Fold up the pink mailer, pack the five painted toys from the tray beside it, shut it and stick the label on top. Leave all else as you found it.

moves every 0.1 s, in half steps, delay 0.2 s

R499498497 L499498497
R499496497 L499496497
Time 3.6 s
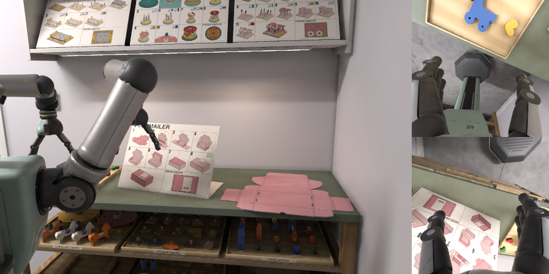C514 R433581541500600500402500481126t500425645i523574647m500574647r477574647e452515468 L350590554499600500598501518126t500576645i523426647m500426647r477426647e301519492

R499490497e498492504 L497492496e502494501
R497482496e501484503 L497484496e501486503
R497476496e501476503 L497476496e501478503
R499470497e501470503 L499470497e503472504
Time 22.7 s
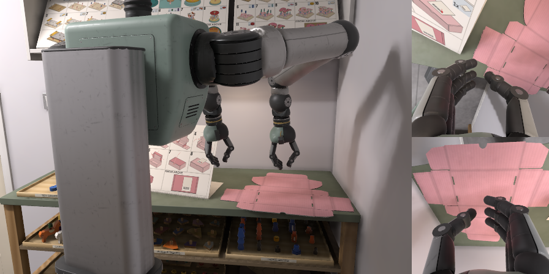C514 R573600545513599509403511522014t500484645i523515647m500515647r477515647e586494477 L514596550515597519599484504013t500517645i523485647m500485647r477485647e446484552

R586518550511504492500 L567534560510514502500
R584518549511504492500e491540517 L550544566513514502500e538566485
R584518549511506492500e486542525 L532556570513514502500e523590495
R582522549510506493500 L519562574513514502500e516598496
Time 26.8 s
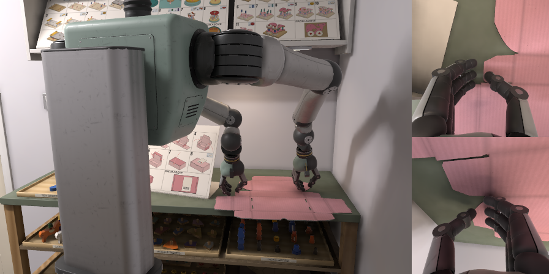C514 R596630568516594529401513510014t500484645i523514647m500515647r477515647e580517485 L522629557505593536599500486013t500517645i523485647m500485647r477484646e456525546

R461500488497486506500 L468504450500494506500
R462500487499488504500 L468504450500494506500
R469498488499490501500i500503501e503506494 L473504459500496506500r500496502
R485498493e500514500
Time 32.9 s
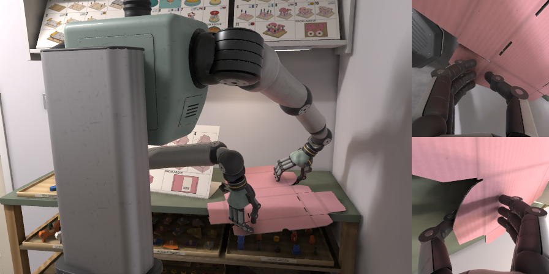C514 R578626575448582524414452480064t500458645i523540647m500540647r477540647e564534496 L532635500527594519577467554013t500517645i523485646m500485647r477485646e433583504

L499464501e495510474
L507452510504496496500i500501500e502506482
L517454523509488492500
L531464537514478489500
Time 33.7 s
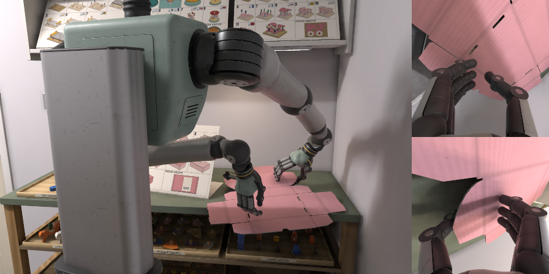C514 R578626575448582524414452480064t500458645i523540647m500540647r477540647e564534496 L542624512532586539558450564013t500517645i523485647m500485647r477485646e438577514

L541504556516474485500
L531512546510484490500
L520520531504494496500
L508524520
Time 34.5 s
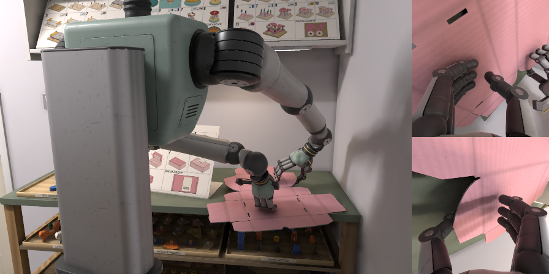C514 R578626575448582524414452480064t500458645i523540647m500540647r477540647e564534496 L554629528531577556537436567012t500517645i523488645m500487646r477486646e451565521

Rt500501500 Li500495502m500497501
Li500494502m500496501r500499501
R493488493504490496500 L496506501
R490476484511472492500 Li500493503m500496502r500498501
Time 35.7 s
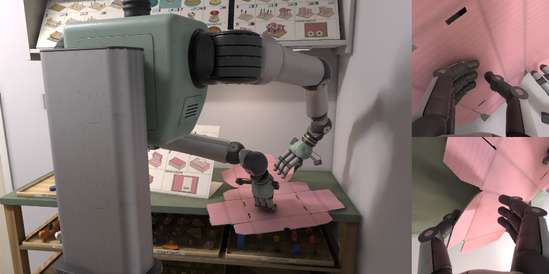C514 R576614566448584515440476424064t500458645i523540647m500540647r477540647e576513490 L553628528531577556537436567011t500517645i523489645m500488646r477486646e451565521

R507470456518456490500e520470480 Li500485505m500490503r500497501
R512470449516456490500t500502499e521466479 Li500484505r500497501
R513472439513456490500e523464475 Li500483506m500490503r500497501
R512474435511458489500t500503500e522466468 Li500482506m500490503
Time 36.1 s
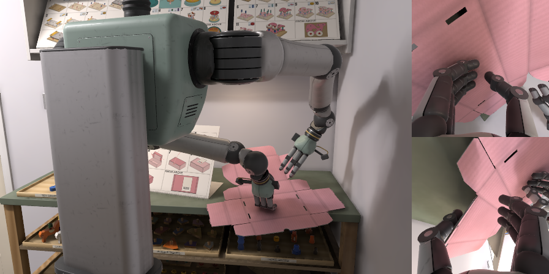C514 R579607555451587509472494404065t500457644i523540647m500540647r477540647e581505485 L554628527531577556537436567012t500517645i523489645m500487646r477485647e451565521

R511480434509460492500e521474470 Li500481506m500489503
R508494431506468494500t500505500e520486466 Lr500499500
R505506431503474497500t500506500e524502465 Li500481505
R502516431503478497500e523514461 Li500481505m500491503
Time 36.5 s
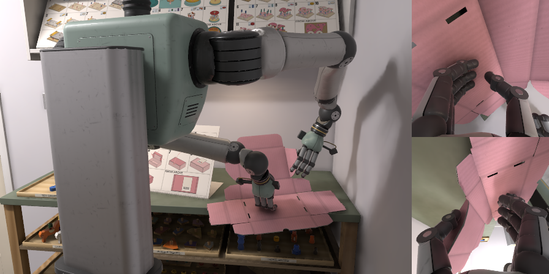C514 R582604542455589503495501400067t500456644i523540647m500540647r477540647e587499476 L554628527531577556537436567014t500517645i523487646m500485646r477483647e451565521

R499530434501482499500t500507501e522526465 Li500481504r500501500
R495540441500488500500e513532470
R491546453499490501500t500507500e507542485 Lm500493502
R490546470500492503500t500504500e503546497 Lm500494502r500501500
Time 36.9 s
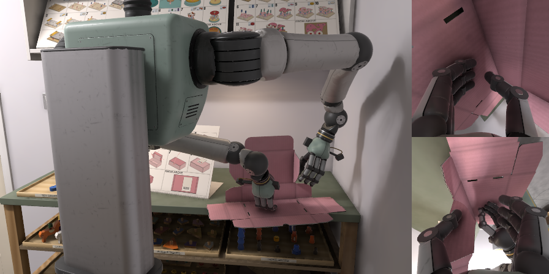C514 R583610529456590499508503400063t500459645i523540647m500540647r477540647e592503467 L554628528531577556537436567016t500517645i523484648m500483647r477484647e451565521

R499522496t500498500e494530508 Li500485503
R505480526499504499500t500496500 Lm500495502
R511460551499506493500 Li500486502
R521470567502504487500 Lm500496501
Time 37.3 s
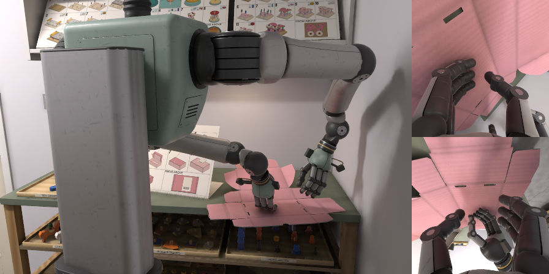C514 R583614527455589498510503401061t500461645i523540647m500540647r477540647e592508467 L554628528531577556537436567016t500517645i523483648m500483647r477485647e451565521

R533490568507502479500
R545502560513502470500 Li500487502m500496501
R537488529512508466500 Lm500497501
R509452489507520470500
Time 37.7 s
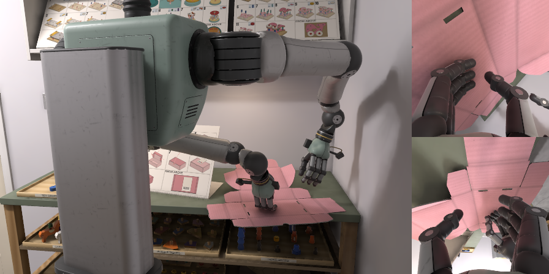C514 R592611543472596504508507401063t500459645i523540647m500540647r477540647e588506476 L554628528532577556537436567015t500517645i523483647m500483647r477485647e451565521

R490442470504520479500 Li500488503
R490468482502510490500 Lm500497501
Li500489503m500498501
L496508501500500500500
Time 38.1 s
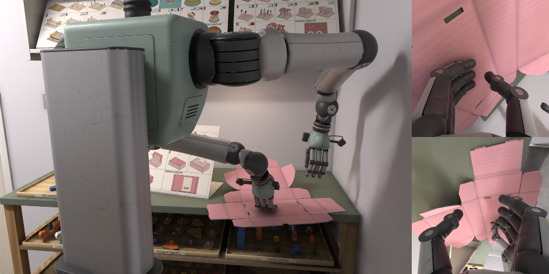C514 R592603539485598510499510400063t500459645i523540647m500540647r477540647e593500465 L554628528531577556537436567015t500517645i523483647m500484647r477485647e451565521

hold
L494508500i500490503
Lm500498501
hold
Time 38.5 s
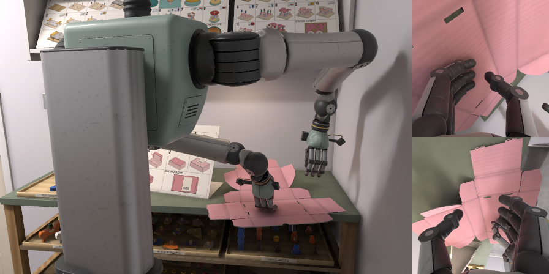C514 R592603540485598509498509400063t500459645i523540647m500540647r477540647e593500465 L554628528531577556537436567015t500517645i523484647m500484647r477485647e451565521

R499500499 Li500490503m500498501
hold
Li500491503
hold
Lm500499500
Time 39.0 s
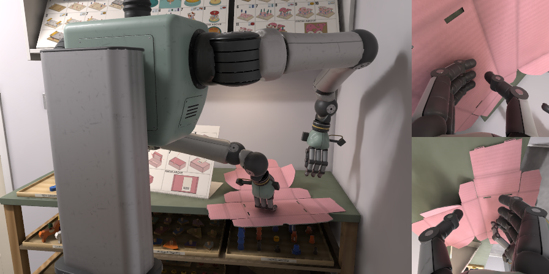C514 R592603539485598509498509400063t500459645i523540647m500540647r477540647e593500465 L554629528531577556537436567014t500517645i523484647m500485647r477485647e451565521

R497500503500504500500t500502500i500498500m500498500r500498500
R496502518497522506500t500505500i500495500m500495500r500495500 Li500491503
R491506534493540513500
R488508539491548514500t500505500i500495500m500495500r500495500 Li500491503
R490508541491550514500t500505500i500495500m500495500r500495500
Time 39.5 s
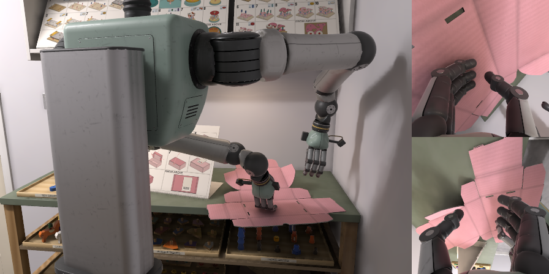C514 R592604543482598509482506402057t500462645i523537647m500536647r477536647e591502469 L554629528531577556537436567014t500517645i523484647m500485647r477485647e451565521

R491508540491550514500t500503500i500498500m500498500r500498500
R491508537493550515500t500513497i500493499m500493498r500493498 Li500492503
R491508537493550515500t500502500i500498500m500498500r500498500
R493508538491550514500t500509498i500495499m500494499r500494499
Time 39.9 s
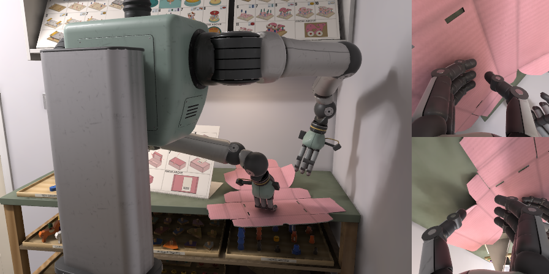C514 R590606552474596511447496416047t500467645i523532646m500532647r477532647e587508477 L554629528531577556537436567014t500517645i523484647m500485647r477485647e451565521

R491510537491548517500t500497501i500501500m500501500r500501500
R493514532491546520500
R495516530491546523500
R495516530493546524500 Lm500499500
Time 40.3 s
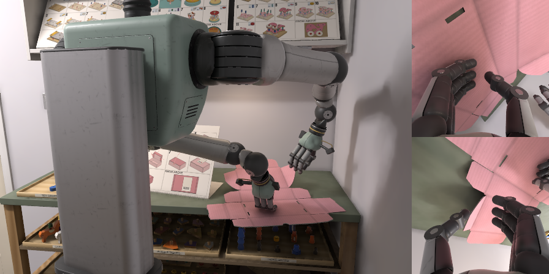C514 R589609560467593515421481442042t500470644i523530646m500530646r477530646e581514485 L554629528531577556537436567014t500517645i523485647m500485647r477485647e451565521

R494518525491546523500e440542548
R493520524491544523500t500499500e446542539
R491534520494532520500 Li500492503
R486548511498514516500
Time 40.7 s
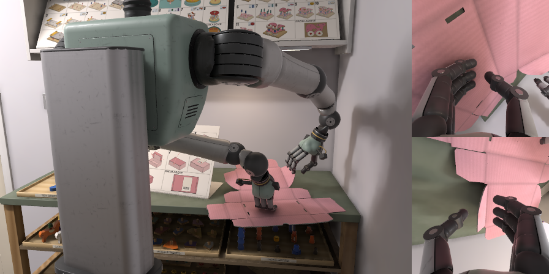C514 R588613567457587522411463473045t500468645i523531646m500531646r477531646e569523495 L554629528531577556537436567014t500517645i523485647m500485647r477485647e451565521

R466536497503492517500
R445516484505476520500
R437500478511470517500 Li500492502
R442492475514468511500
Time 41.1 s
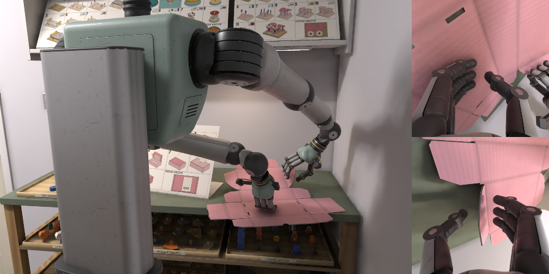C514 R579621567442579520420449468045t500468645i523531646m500531646r477531646e565531496 L554629528531577556537436567014t500517645i523485647m500485647r477485647e451565521

R462488478521462502500 Lm500500501
R482488479527458493500
R496486479528456489500
R499486476528456489500
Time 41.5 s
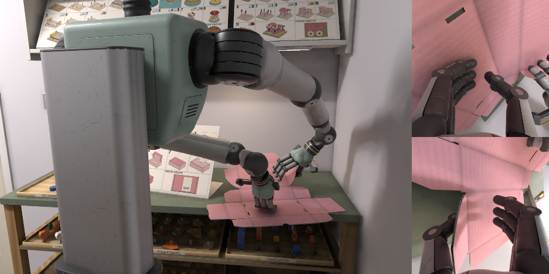C514 R573619562437576515433458438046t500467645i523531646m500531646r477531646e572526492 L554629528531577556537436567013t500517645i523485647m500485647r477485647e451565521

R500486475528456489500 Lm500499500
R504486473528454489500
R506484472526454489500
R507482470526454489500
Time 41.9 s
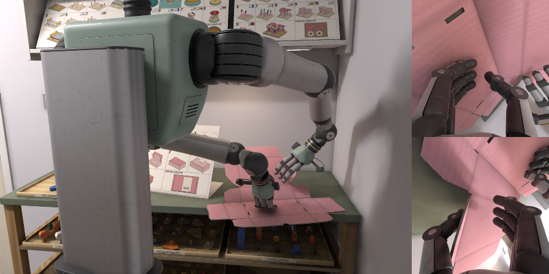C514 R574617558439578512453476415047t500466645i523531646m500531646r477531646e578518488 L554629528531577556537436567013t500517645i523485647m500486647r477485647e451565521

R509482466523454489500t500502500e509472494 Lr500499499
R512480461520452486500e507468496
R513478453516456485500e511464489 Lm500498500r500499500
R517476444514460483500e520464478
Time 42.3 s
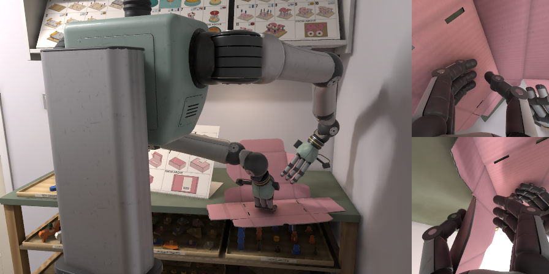C514 R576613551443582505485495401047t500466645i523531646m500531646r477531646e581510485 L554629528531577556537436567013t500517645i523485647m500486647r477485646e451565521

R518482438507472485500e524472468 Lr500500501e499500499
R516490431502482487500t500503500e530484459
R509508432499490493500e529506455
R506520438500496494500e526518452 Le500498503
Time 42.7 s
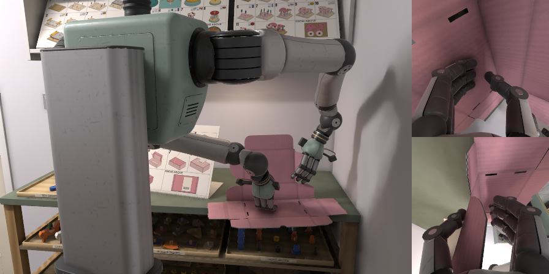C514 R581610537452588498508502400047t500466645i523531646m500531646r477531646e588504476 L554629527531577556537436567014t500517645i523486646m500485646r477485647e451566521

R500534452500496497500e516532468
R499536467503494500500t500504499e507532485
R494526483e501526496 Lm500501500
Re499508504
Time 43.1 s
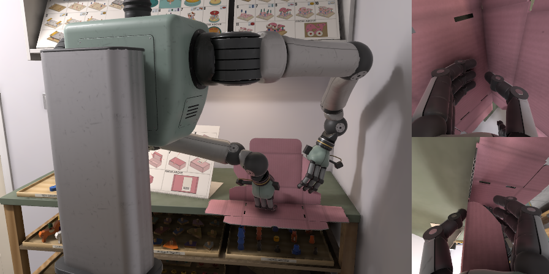C514 R582616527454589498512504401047t500466645i523531646m500531646r477531646e592509467 L554629528531577556537436567014t500517645i523485647m500485646r477485647e451566521

Rm500501501r500501501
Lm500499501
R496506499t500503499
R497494497494502497500t500501500m500499499r500499499 L496510501
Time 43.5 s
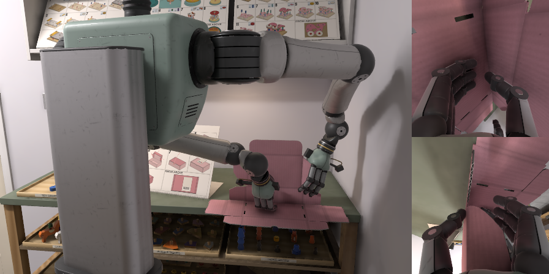C514 R582616526454589499512505401049t500466645i523531646m500532647r477532647e592509466 L554629528531577556537436567014t500517645i523485647m500485647r477485647e451565521

R497482497493504496500t500499500m500499499 L496514501m500499500
R496474496493504493500i500501500m500500499r500500499
R494468494493502493500i500502500m500502500r500502500
R494470489493502493500t500501500 Li500490503r500498500
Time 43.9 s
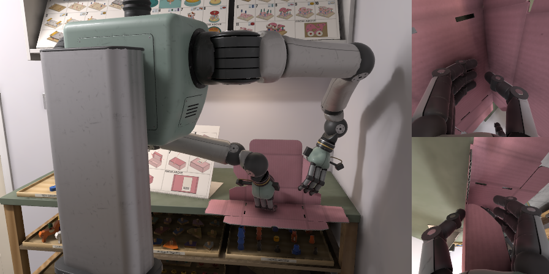C514 R582614526457590496510501400050t500463645i523531646m500531646r477531646e593507466 L554629527531577556537436567012t500517645i523486646m500487646r477486646e451565521

R494474486494502494500t500499500i500504500m500504500r500504500 Lm500497501
R493484479496502496500t500495499i500507500m500508500r500508500 Lr500497500
R492492474t500491499i500510500m500511500r500511500 Li500489503m500496501r500497501
R493498473t500488499i500512500m500512500r500512500 Lr500497501
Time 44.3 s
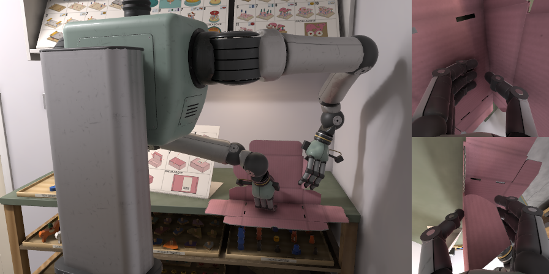C514 R581609523461592494508496400058t500459645i523535646m500535646r477535646e594503463 L554629527531577556537436567012t500517645i523487646m500487646r477486646e451565520

R495498472499500499500t500486499i500512500m500512500r500512500
R493498473t500484499i500512500m500512500r500512500 Li500488503m500495501r500497501
R493498479t500486498i500510500m500510500r500510500 Lr500496501
R501500507t500490499i500507500 Li500488503
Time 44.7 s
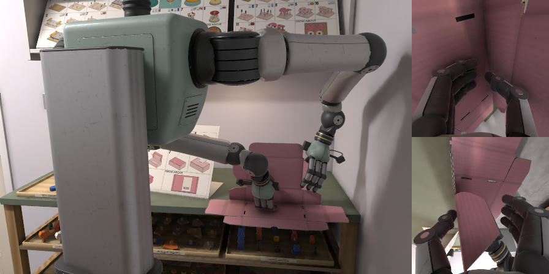C514 R580608517462592493507495400089t500443644i523549646m500549646r477549646e596502458 L554629528531577556537436567013t500517645i523486646m500486646r477486646e451565521

R511500540500498503500 Li500488503
R515502555496496507500t500500501 Li500488504
R516504554491496506500t500503501 Lm500495502r500496502
R521502547486500497500t500504501
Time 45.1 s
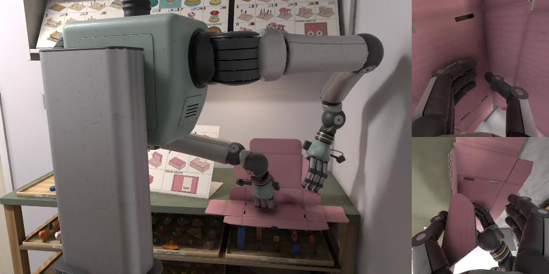C514 R582609523459591491509495401105t500433643i523555646m500555646r477555646e593503466 L554629528531577556537436567013t500517645i523485646m500486646r477485646e451565521

R527498536483504486500t500504501
R531498520488506473500t500505501
R537502506493508465500t500505501
R541506496498512460500t500505501
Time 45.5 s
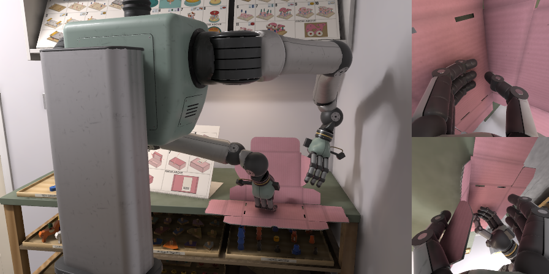C514 R589609531468593482506483402100t500438644i523556646m500555646r477555646e583505482 L554629528531577556537436567013t500517645i523485647m500485647r477485647e451565521

R541508493502514459500t500504501
R524504496503508475500t500503501
R506500500502502490500 Lm500494501
Rt500501500
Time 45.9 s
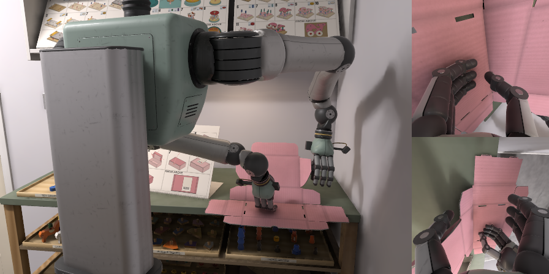C514 R597611530491598484494483402096t500442645i523556646m500555646r477555646e586502479 L554629528531577556537436567013t500517645i523486647m500486647r477486647e451565521

hold
Li500487503
Lr500495501
R490494498501512499500t500503499i500496500m500496500r500495500 L493506501
R475484497501530496500t500506499i500492500m500492500r500492500 L492494500
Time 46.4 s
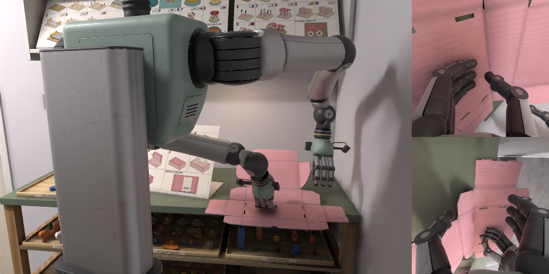C514 R597611530492598484493483402095t500443645i523556646m500555646r477555646e586502479 L554629528531577556537436567014t500517645i523485647m500485646r477485647e451565521

R463478494501544496500t500509500i500489500m500489500r500489500 L482476493m500495502
R459476493501548496500t500510500i500494500m500494500r500494500 L463452483i500491503m500499501r500500501
R459478493500550494500i500495500m500494500r500495500 L444440480497500500500i500501500m500504499r500503499
R460486497500550494500t500499500i500498500m500498500 L427446482493498501500i500509498r500504499
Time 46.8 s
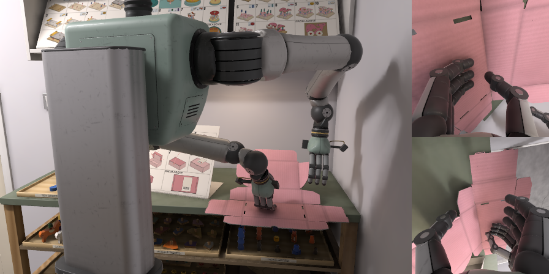C514 R592608530491599487469485406080t500449645i523547646m500547646r477547646e590501472 L552625527531577556538436567019t500517645i523475649m500480648r477481648e447567523

R463494500500548494500t500509500i500492500m500492500r500492500 L418458488486496503500i500510497m500504499
R465498501501548493500t500498500i500498500m500499500r500499500 L411466492482496504500
R465500504503548494500t500501500 L408474495480496505500i500504499
R466500503501548496500t500499500 L408476495480496505500i500502499
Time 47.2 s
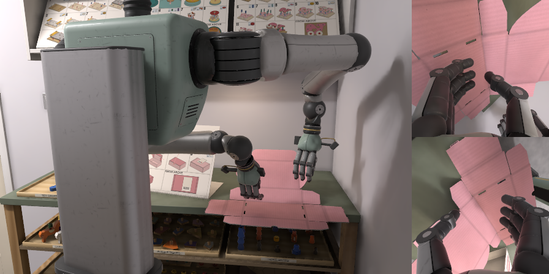C514 R584605530492599491436488424069t500455645i523542646m500542646r477541646e592502468 L536614524530581550537442573015t500517645i523482648m500484647r477484647e431578518

R465500501501550496500t500501500e500504500 L408476495480496505500e465530453
R463500502501550493500 L405476495480494505500e441542406
R463500505501548493500 L424482496484496501500
R463500503501548496500 L462494498
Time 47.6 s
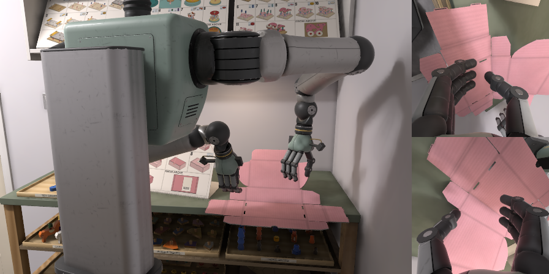C514 R577606530493600496412492453071t500455645i523542646m500543646r477543646e592503467 L517609523525589537537456582014t500517645i523485646m500485647r477485647e416588501

R466500503501548496500 L490498501500500503500
R466502505500550494500
R465502504500550494500
R463500502503548494500
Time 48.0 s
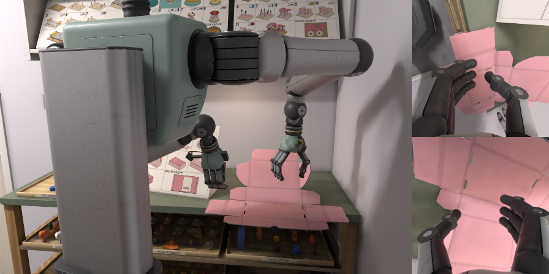C514 R570606532497600499401496488070t500455645i523543646m500543646r477543646e592506468 L509608523524591533536460584014t500517645i523485646m500485647r477485647e414590495

R470498501503538494500
R483498500
R494498500
R500498500500500500500
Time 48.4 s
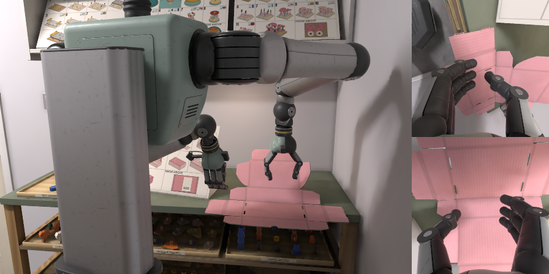C514 R563606533500600500402500519070t500455645i523543646m500543646r477543646e591508470 L509608523523591533536460584014t500517645i523485646m500485647r477485647e414590495

hold
hold
R496498499
L497500497
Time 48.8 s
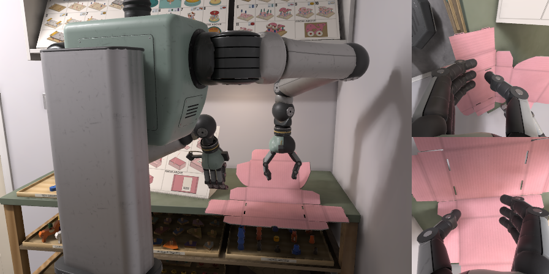C514 R564607533500600500402500519070t500455645i523543646m500543646r477543646e591508470 L509608523523591533536460584014t500517645i523485646m500485647r477485647e414590495

R496498499 L497500497
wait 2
R497498500
R496496504 B500500498
R490496510500498500500 B499499496
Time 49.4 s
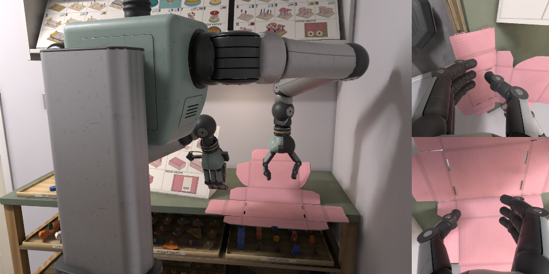C514 R563607533500600500402500519070t500455645i523543646m500543646r477543646e591508470 L509608522523591533536460584014t500517645i523485646m500485647r477485647e414590495

R487498515 B497499493
R486498520500496500500 B496499490
R480498526500494500500 B496498487
R476498533500494500500 B495498486
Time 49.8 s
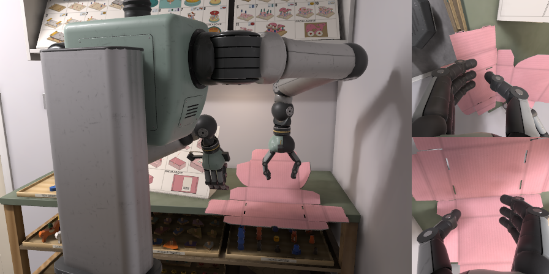C514 R563606533500600500402500519070t500455645i523543646m500543646r477543646e589508470 L511608520524591533538460583014t500517645i523485646m500485647r477485647e415590495

R475498540500494500500e474498544 B494498484
R473498543500492500500e470494546 B493497481
R469496545501492499500 B493497479
R470498543501492499500 B493497479
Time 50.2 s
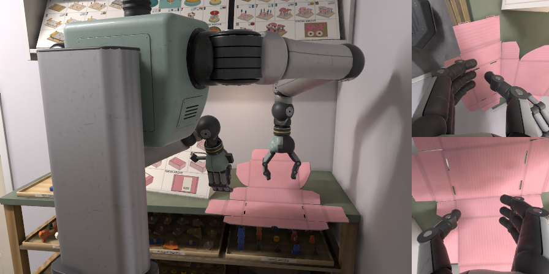C514 R563606534500600500402500519070t500455645i523543646m500543646r477543646e586507469 L515608515526591531542460581014t500517645i523485646m500485647r477485647e418590494

R468498546500492500500 B492497478
R465498552500490500500 B491497477
R467498551500490500500 B492497477
R467498550501492498500 B492497478
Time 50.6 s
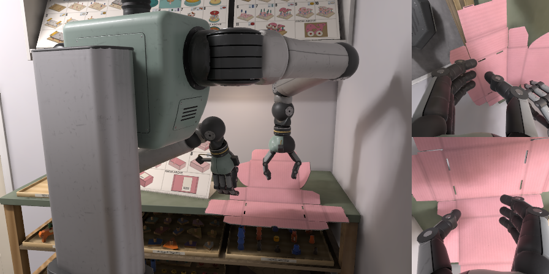C514 R563606533500600500402500519070t500455645i523543646m500543646r477543646e581508467 L519608507527591530547460579014t500517645i523485646m500485647r477485647e421590492

R469498549501492498500 B492497478
R470498545500492500500 B493497479
R473498542500492500500 B494497481
R476498539500492500500 B494498483
